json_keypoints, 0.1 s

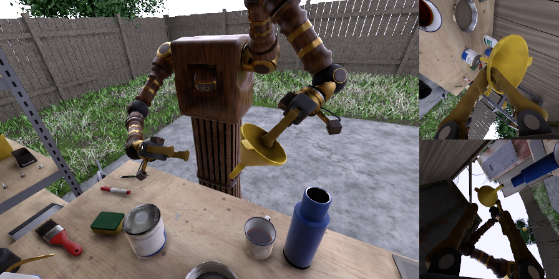R 532 133 284, 10 96 26, -73 25 -64, 45. L 480 365 352, 71 -47 -52, 67 25 70, 1. Camera 867 434 590, -74 -43 -52, -47 88 -6
{"right": {"points": [520.2, 17.5, 252.4, 555.9, 124.5, 304.5, 508.9, 140.8, 263.0]}, "left": {"points": [394.1, 421.5, 414.0, 486.8, 367.5, 359.2, 472.4, 362.1, 344.4]}}

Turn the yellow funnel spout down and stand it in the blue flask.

{"right": {"points": [516.6, 0.8, 248.7, 551.9, 107.9, 301.0, 504.9, 124.1, 259.5]}, "left": {"points": [393.7, 459.9, 443.8, 481.5, 420.1, 371.7, 467.1, 418.2, 357.9]}}
